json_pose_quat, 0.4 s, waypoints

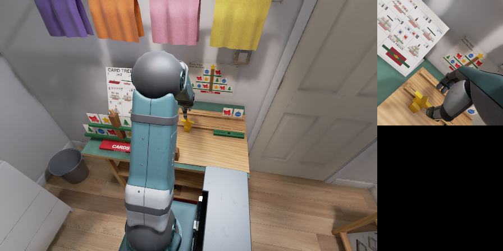R 82 -574 1019, 0 -3 -100, 1 -100 3, 46, tips 15 16 125, 21 77 125, 4 77 125. Base. Head -80 47. Camera -45 94 1650, 12 -67 -73, -98 -17 0
{"arm": {"position": [0.082, -0.574, 1.019], "rotation": [0.017, 1.000, 0.005, 0.001], "gripper": 0.046, "thumb": [0.015, 0.016, 0.125], "index": [0.021, 0.077, 0.125], "middle": [0.004, 0.077, 0.125]}, "base": [0.000, 0.000, 0.000], "head": [-1.396, 0.821]}

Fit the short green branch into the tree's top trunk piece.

{"arm": {"middle": [0.004, 0.078, 0.125]}, "base": [-0.118, 0.000, 0.003]}
